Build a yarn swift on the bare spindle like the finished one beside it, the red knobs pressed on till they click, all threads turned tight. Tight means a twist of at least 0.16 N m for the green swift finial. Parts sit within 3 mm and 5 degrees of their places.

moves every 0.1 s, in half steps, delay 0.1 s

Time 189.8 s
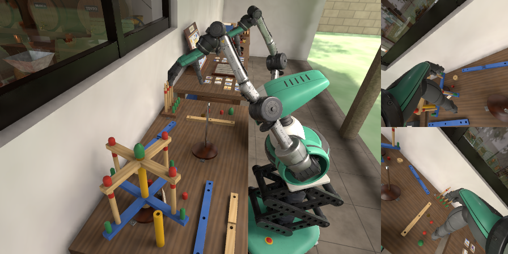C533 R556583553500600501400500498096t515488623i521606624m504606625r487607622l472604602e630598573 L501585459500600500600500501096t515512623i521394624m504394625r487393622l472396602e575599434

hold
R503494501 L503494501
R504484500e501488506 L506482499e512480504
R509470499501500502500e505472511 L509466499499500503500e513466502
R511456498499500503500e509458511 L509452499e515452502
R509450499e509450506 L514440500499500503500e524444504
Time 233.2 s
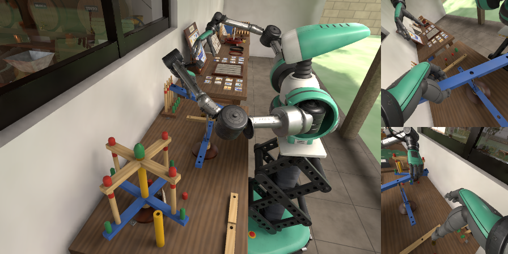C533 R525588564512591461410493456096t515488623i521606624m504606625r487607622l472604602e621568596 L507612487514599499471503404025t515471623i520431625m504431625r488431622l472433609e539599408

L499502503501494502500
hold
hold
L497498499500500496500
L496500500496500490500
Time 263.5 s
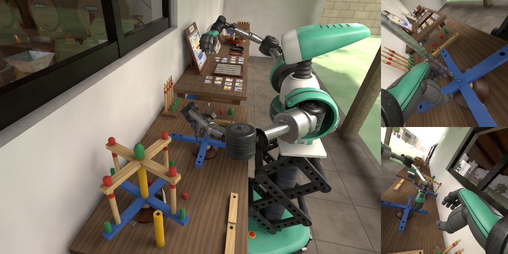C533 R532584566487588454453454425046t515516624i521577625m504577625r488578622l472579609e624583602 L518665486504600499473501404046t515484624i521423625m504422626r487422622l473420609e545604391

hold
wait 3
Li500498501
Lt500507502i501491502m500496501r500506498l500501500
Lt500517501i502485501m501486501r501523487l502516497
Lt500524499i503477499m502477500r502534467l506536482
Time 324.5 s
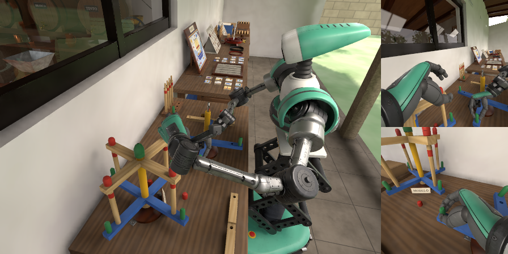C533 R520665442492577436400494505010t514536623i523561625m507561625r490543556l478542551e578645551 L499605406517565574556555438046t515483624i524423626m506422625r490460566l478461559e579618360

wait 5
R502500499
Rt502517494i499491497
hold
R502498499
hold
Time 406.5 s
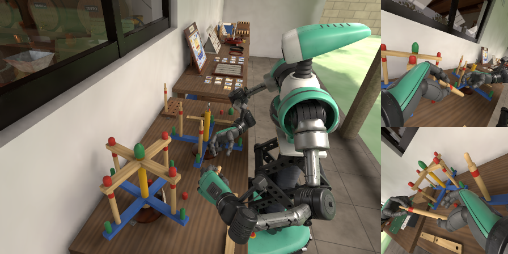C533 R538635425488531406402514517038t515521625i524573625m507573625r490539564l478540559e573639548 L528631382522552583582535456010t516466624i524442625m506440625r490457556l478458551e605645366

R503378508512492497500r500501501l501499501e457418496
R505380508512490497500r500500501e462416493
R505380516512490497500r500500501e470416497
R505384527512490497500e477420505
R509390544512490500500e488426519
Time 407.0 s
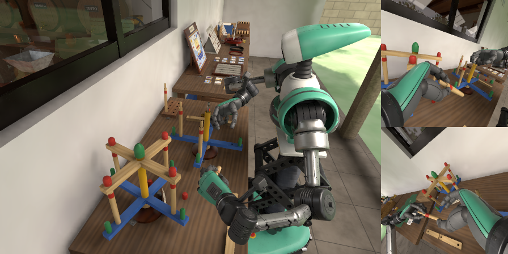C533 R540605429497542409402515510038t515521624i524573625m507573625r490540566l479539560e564618547 L528631382522552583582535456010t516466624i524442625m506440625r490457556l478458551e605646366

R510402562513490502500
R511420582512490504500
R513442596512490504500 Lt499490497i499505498
R513464608510490505500
R513482615509492506500e544506593
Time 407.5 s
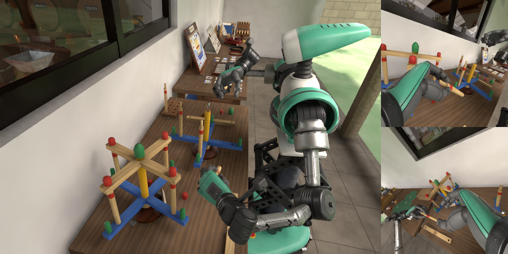C533 R543587451502551414401511503038t515521624i524573625m507573625r490540566l479539560e568608562 L528631382522552583582535456010t515466624i524443625m506440625r490457556l478458551e605645366

R514496616507494507500e556518597
R514500616506494506500e566524595
R514504616506494506500
R514504616507494507500
R514506616507494507500
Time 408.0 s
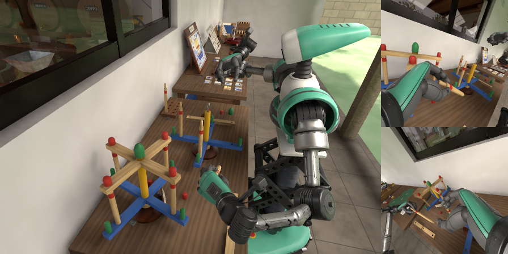C533 R547586481503556417400504499038t515521624i524573625m507573625r490540566l479539560e585613585 L528631382522552583582535456010t515466624i524443625m506440625r490457556l478458551e605646366

R512504617507494507500
R512504617506494506500
R514504616506494506500
R514504616507494507500
R513504619507496507500
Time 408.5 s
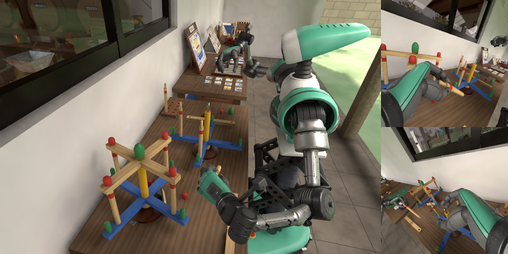C533 R551587508503561421400498494038t515521624i524573625m507573625r490540566l479539560e612618600 L528631382522552583582535456010t515466624i524443625m506440625r490457556l478458551e605646366

R513506619506496506500
R512506617506496506500e574518508 Lt501490497m500506498
R512506617507494507500e545534496
R512506617507494507500e524542490
R512512617506494506500
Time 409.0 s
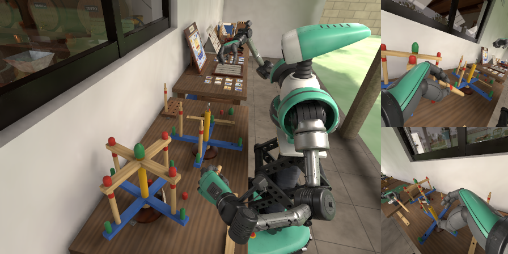C533 R554587538502565424401490490038t515521624i524573625m507573625r490540566l479539560e629624602 L528631382522552583582535456010t515466624i524443625m506440625r490457556l478458551e605645366

R510524611509494506500
R509552586511494510500
R506580555514492510500
R501584525511492507500
R498568504508494505500
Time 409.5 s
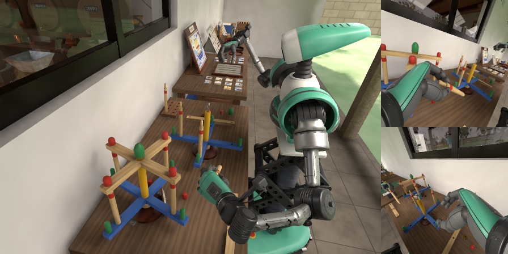C533 R557599559500571430403482482038t515521624i524573625m507573625r490540566l479539560e632638596 L528631382522552583582535456010t515466624i524443625m506440625r490457556l478458551e605645366

R500538496
R501514497503500501500
hold
hold
L500496514497508499500
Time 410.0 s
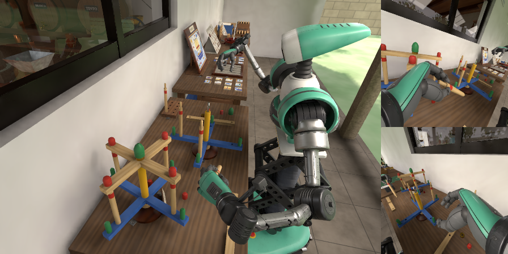C533 R557605559500573432404481480038t515521624i524573625m507573625r490540566l479539560e633641594 L528631382522552583582535456010t515466624i524443625m506440625r490457556l478458551e605645366

L500492531494514501500
L501488547489522502500
L501488558488526503500
L501486563488528503500
L501486566489528505500
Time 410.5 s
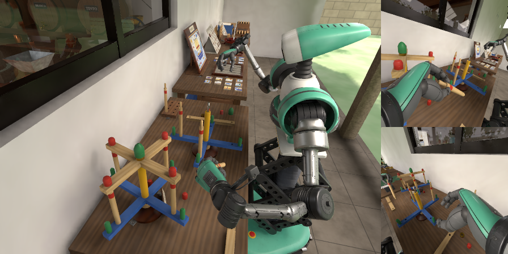C533 R557605559500573432404481480038t515521624i524573625m507573625r490540566l479539560e633641594 L529629394537559572571532438010t515466624i524443625m506440625r490457556l478458551e600642364

L501484566489530505500t502489497i498505498m500507497e471472487
L501484563489530505500t502490497e470468486
L501486563488530507500t501488497i498506498e468468490
L501486566489528509500t501486495i499507497m500508496e462468493
L502484567489528509500t501484495i499508497
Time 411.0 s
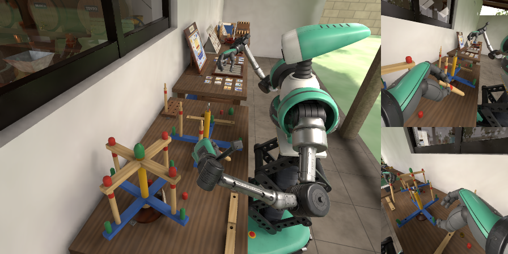C533 R557605559500573432404481480038t515521624i524573625m507573625r490540566l479539560e633641594 L529626408549568555552528419010t516466624i523443625m506440625r490457556l478458551e591634361

L504486566491530508500
L502484564491530508500
L502486564492530510500
L502484567493530511500
L503484569493530511500
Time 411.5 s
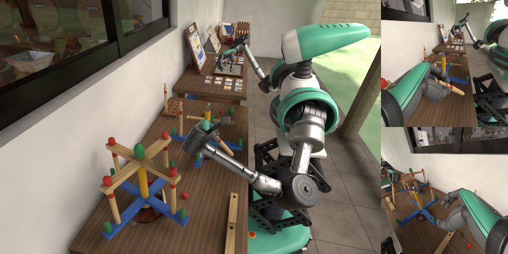C533 R557605559500573432404481480038t515521624i524573625m507573625r490540566l479539560e633641594 L531623424556576534525523406009t516466624i524443625m507440625r490457556l478458551e578627364

L503484569493530511500
L505486568494532513500
L505486568495532515500t500487496i498506498m499507497e440494547
L506484567497532514500t500489497i499505498e443484545
L505484565497530514500e447474543
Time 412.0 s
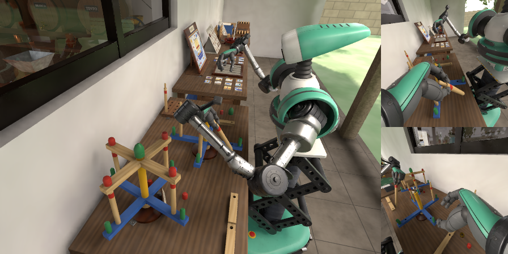C533 R557605559500573432404481480038t515521624i524573625m507573625r490540566l479539560e633641594 L532620441553584513495518402009t516466624i523443625m506440625r490457556l478458551e561627376

R500500500 L506486567497532514500t501487495i499506497e449470543
L506486567497532514500t501485495i498507498m500508497e452464544
L506486567500532514500t501484494i498507497e454464547
L506484567502532515500m500509496e456468554
L506486567502532515500e459466556
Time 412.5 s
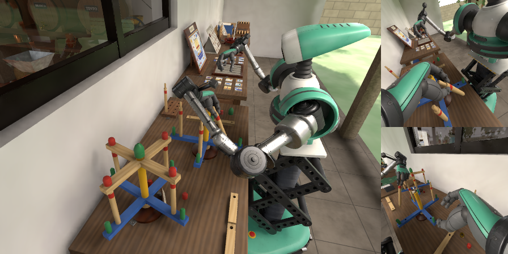C533 R557605559500573432404481480038t515521624i524573625m507573625r490540566l479539560e633641594 L533616458544590496464513408009t516465624i523443625m506440625r490457556l478458551e549618389

L508486566502534515500e463466558
L513488563502534515500e470462554
L525496555505532516500e478474544
L537504545508532516500e488480526
L554516530509532518500e495490508
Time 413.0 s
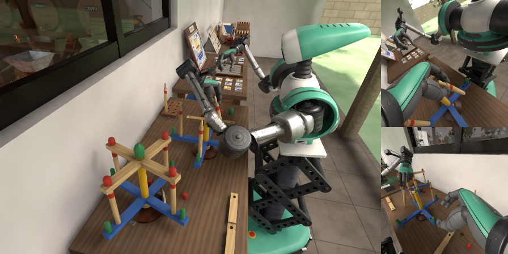C533 R557605559500573432404481480038t515521624i524573625m507573625r490540566l479539560e633641594 L536614474528595488437509423009t516465624i523443624m506440625r490457556l478458551e542611401

L568524519509530518500t500487496i499507498m500508497e503502493
L583536505511528517500t500485495m500509496e509516480
L591542495512526516500
L581540490513520513500
L559528489510514508500
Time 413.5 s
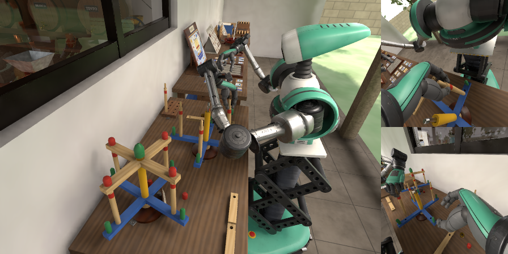C533 R557605559500573432404481480038t515521624i524573625m507573625r490540566l479539560e633641594 L555623476510599491418503443009t515465624i524443625m506440625r490457556l478458551e544614397

L531514493505508504500
L511504498
Lt500490497i499504498m500506497
hold
L498500501
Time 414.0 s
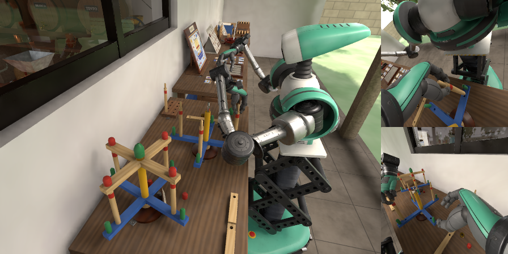C533 R557605559500573432404481480038t515521624i524573625m507573625r490540566l479539560e633641594 L561626476506600494415502447009t515466624i524443625m506440625r490457556l478458551e545615395

L493502504
L485504507
L487504506
L495506503
hold
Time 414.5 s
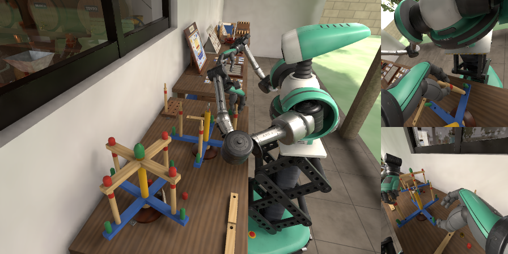C533 R557605559500573432404481480038t515521624i524573625m507573625r490540566l479539560e633641594 L559627477507600494415503447010t515466624i524443624m506440625r490457556l478458551e544616397

hold
hold
L494498499
L490498499
hold
